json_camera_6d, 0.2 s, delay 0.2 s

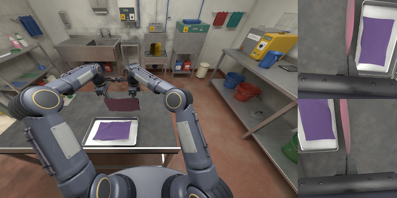R -111 -7 714, -10 71 70, -2 -71 71, 3. L -291 -7 713, 10 70 71, 1 71 -70, 2. Base. Head 0 45. Camera 709, 0 -71 -71
{"right": {"position": [-0.111, -0.007, 0.714], "rotation": [-0.995, -0.057, -0.082, -0.018, -0.705, 0.709], "gripper": 0.003}, "left": {"position": [-0.291, -0.007, 0.713], "rotation": [0.995, -0.077, -0.069, 0.006, 0.711, -0.703], "gripper": 0.002}, "base": [0.000, 0.000, 0.000], "head": [0.001, 0.780]}

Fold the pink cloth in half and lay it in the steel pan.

{"right": {"position": [-0.179, 0.020, 0.702], "rotation": [-0.995, -0.059, -0.086, -0.019, -0.706, 0.708], "gripper": 0.005}, "left": {"position": [-0.359, 0.019, 0.701], "rotation": [0.995, -0.075, -0.066, 0.007, 0.709, -0.705], "gripper": 0.000}, "base": [0.000, 0.000, 0.000], "head": [-0.002, 0.780]}
